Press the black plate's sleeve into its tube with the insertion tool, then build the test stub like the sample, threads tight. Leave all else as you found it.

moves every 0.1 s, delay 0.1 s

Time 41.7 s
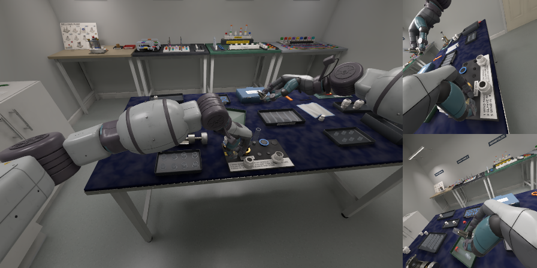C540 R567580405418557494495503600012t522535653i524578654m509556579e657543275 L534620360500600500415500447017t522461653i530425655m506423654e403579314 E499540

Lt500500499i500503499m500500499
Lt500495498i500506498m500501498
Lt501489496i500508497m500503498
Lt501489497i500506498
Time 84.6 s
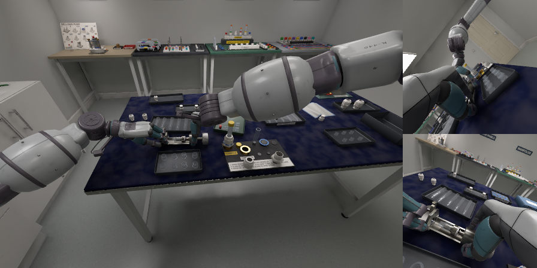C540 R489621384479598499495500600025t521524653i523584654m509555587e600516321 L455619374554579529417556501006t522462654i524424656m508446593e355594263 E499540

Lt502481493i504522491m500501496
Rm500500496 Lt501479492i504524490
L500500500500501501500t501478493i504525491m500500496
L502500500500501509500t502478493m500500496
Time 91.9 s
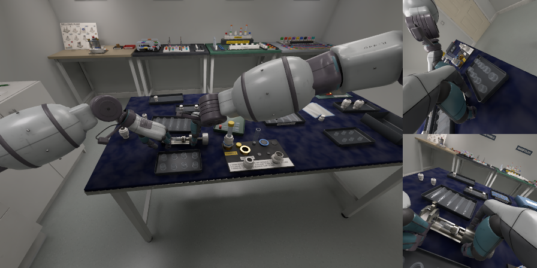C540 R489621384479598499495500600026t522524653i523584655m509556578e599516321 L456620369506595531400506500015t521467653i523416655m509446593e351574271 E499540

L491508501512498501500
L496503506506499501500
L498498509
L499489507e501494505
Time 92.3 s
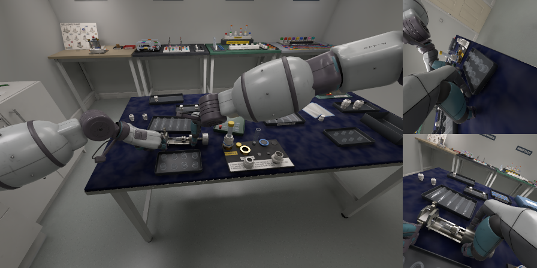C540 R489621384479598499495500600026t521524653i523584655m509556578e600516321 L450623370502586550400505495015t521467653i523417655m509446593e347575263 E499540

L500483504e499491504
L500479505
L500480507
L500482510
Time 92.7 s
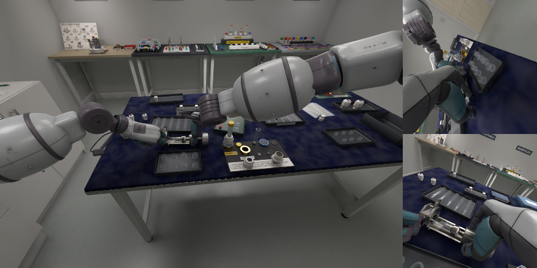C540 R489621384479598499496500600025t521524653i523584655m509556578e599516321 L450617372502586550400505495015t521467653i523417655m509446593e347572265 E499540

L500483511
L500486512
L499489512
L499493509
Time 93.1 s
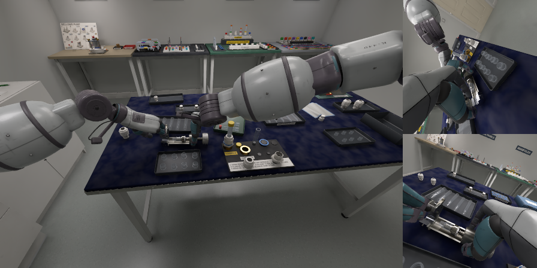C540 R489621384479598499496500600025t521524653i523584655m509556578e599516321 L450610377502587550400505495015t521467653i523417655m509446593e349571269 E499540

L499496505
hold
hold
hold
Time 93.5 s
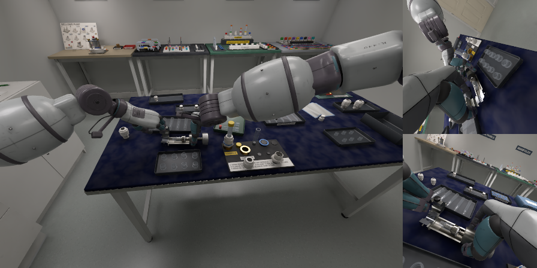C540 R489621384479598499496500600025t521524653i523584655m509556578e599516321 L450607379502586550400505495015t521467653i523417655m509446593e349570270 E499540

Rt500517497i503483496 Lt500502500i500498500
Rt500501500i500499500
Rt500499500i500501500
hold
Rt500499500i500500499
hold
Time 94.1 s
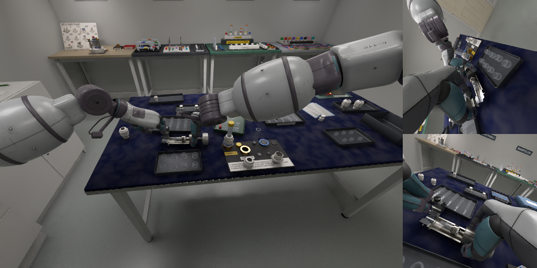C540 R489621384479598499495500600029t521522653i522587655m509556578e600516321 L450607379502586550400505495018t521469653i523415655m509446593e349570270 E499540

Rt500496500i500504500m500500501
Rt500493500i499510500m500499506
Rt500494500i499511500m500498509
Rt500498500i499507500m500498509
Rt500502500i500502500m500500507
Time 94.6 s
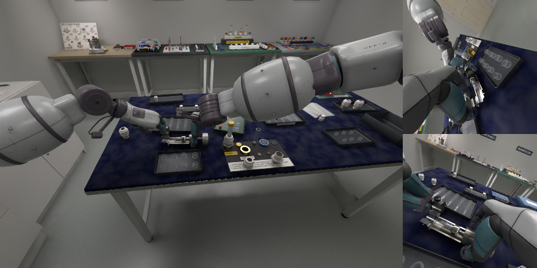C540 R489621384479598499495500600039t521516653i521596655m509554584e600516321 L450607379502586550400505495018t521469653i523415655m509446593e349570270 E499540

Rm500501505
R500493500
R500482500m500500502
R503466501e504478492
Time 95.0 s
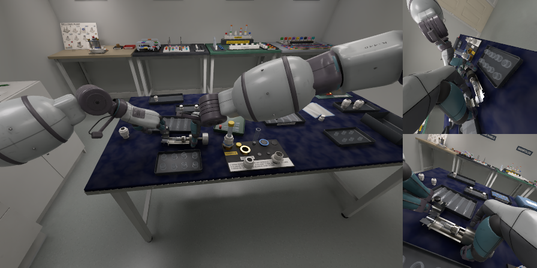C540 R489620384479598499495500600038t521518653i521598655m509554592e600515320 L450608379502586550400505495018t521469653i523415655m509446593e349570270 E499540

R507452503
R516446506e524483483 L500492499
R529449510e532491480 L501480499
R540455513e535489476 L502464500
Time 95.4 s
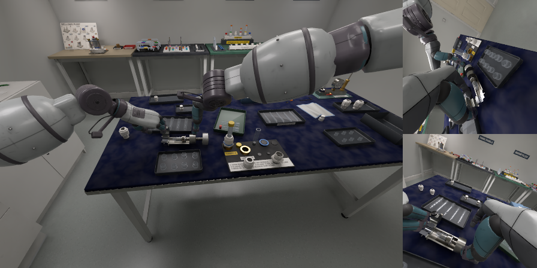C540 R493602385479598499495500600038t521518653i521598655m509554593e606507316 L450606379502586550400505495018t521469653i523415655m509446593e350570271 E499540

R546459514e538500476 L503450501
R551468513499500501500e542510475 L514449500501498500500
R557479512499500502500e542510472 L535459499502495501500
R561488511500500503500e540510470 L552475498502493502500
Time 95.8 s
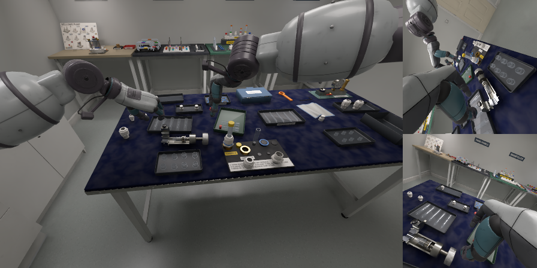C540 R512584391479598499495500600038t521518653i521598655m509554593e623507305 L452587379502586551400505494018t521469653i523415655m509446593e350564274 E499540

R563496510500500503500e538511469 L561489497502492501500
R564500509500500503500e535514470 L565498497503491501500
R563501508500500503500e532514470 L565500497504491501500
R563501508500500503500 L565500496503492501500
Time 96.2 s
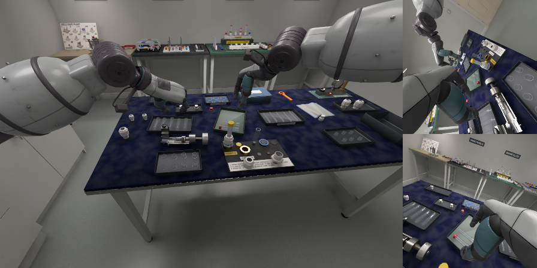C540 R539581396475597499495500600038t521518653i521598655m509554593e639511292 L477581379494584553402504483018t521469653i523415655m509446593e362562290 E499540

R563500508500500502500 L565500496503492502500
R563500509500500502500e522515475 L566500497504491502500e557501540
R563501509500500503500e519513477 L566501497504491502500e560499537
R562500508500500503500e516513479 L565500497503492502500e564499534
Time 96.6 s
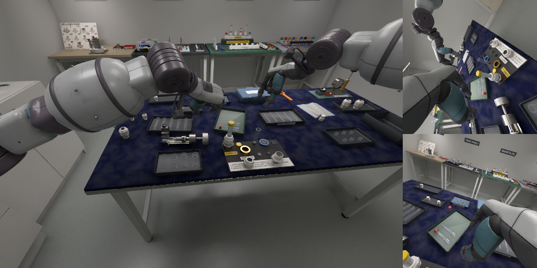C540 R566581400471596498495500600038t521518653i521598655m509554593e651518280 L505580378485582555405502470018t521469653i523415655m509446593e385564308 E499540

R561501507500501503500e513513482 L565500497503492502500e567499530
R552501507500501502500e510511487 L565501497503491502500e570497526
R540500505500500501500e506508492 L565501497503491502500e573494522
R525500503500500501500e503505495 L563505498503492502500e571496516
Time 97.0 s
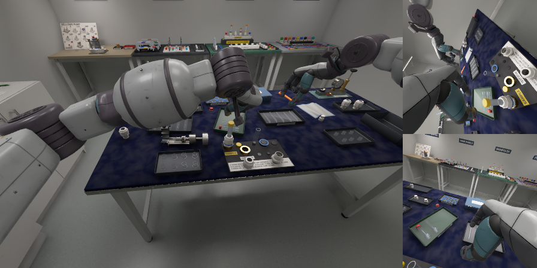C540 R590581403467594498495500600038t521518653i521598655m509554593e657524272 L530581377476580556409501459018t521469653i523415655m509446593e414563322 E499540

R513500502 L559513498503493502500e567500510
R504499501 L545520498502494501500
L524526499501497501500
R499499500 L508524500
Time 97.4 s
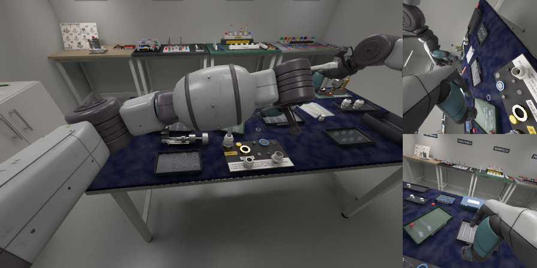C540 R599581404465594498495500600038t521518653i521598655m509554593e658525271 L558585376466577554415500447018t521469653i523415655m509446593e442562327 E499540

L500514501
L499506500
hold
hold
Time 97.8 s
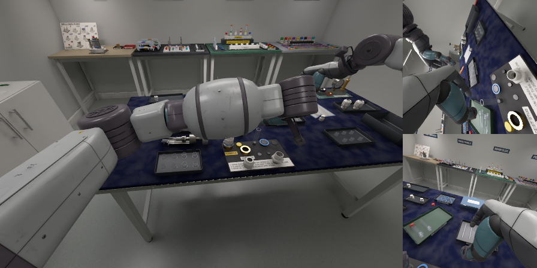C540 R599580404466594498495500600038t521518653i521598655m509554593e658525271 L560592376466576555415500447018t521469653i523415655m509446593e445566327 E499540

hold
hold
hold
L499511503
L497522505500499500500
